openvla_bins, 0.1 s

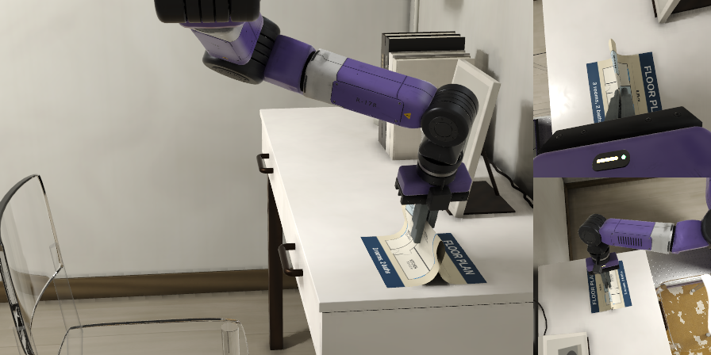R 264 97 1483, -5 73 68, 99 -6 14, 2. Camera 1373, -1 -94 -33

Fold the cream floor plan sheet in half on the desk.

128 119 124 128 128 128 1
